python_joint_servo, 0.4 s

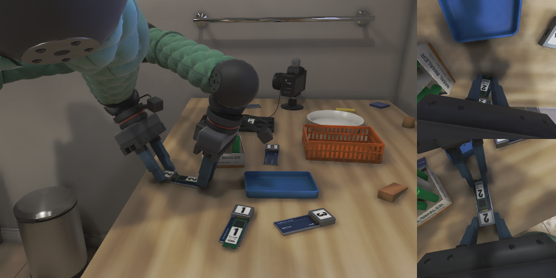R joints 107 -1 -107 111 -104 88 -48, 595 225 18, 48 -17 -86, -33 -94 0, 34. L joints 93 45 -95 109 102 -98 43, 686 195 20, -27 9 -96, -36 -93 1, 21. Torso joints 467. Base. Camera 723 -441 359, -4 93 -37, 100 4 -2
right.servo_j([1.868, -0.017, -1.873, 1.941, -1.821, 1.534, -0.833])
right.gripper.move(0.034)
left.servo_j([1.624, 0.792, -1.656, 1.899, 1.789, -1.718, 0.748])
left.gripper.move(0.021)
torso.move(0.467)
base.move(0.000, 0.000, 0.000)

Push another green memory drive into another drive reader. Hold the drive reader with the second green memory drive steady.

right.servo_j([1.871, -0.016, -1.880, 1.938, -1.831, 1.536, -0.832])
right.gripper.move(0.024)
left.servo_j([1.621, 0.782, -1.658, 1.883, 1.798, -1.731, 0.741])
left.gripper.move(0.000)
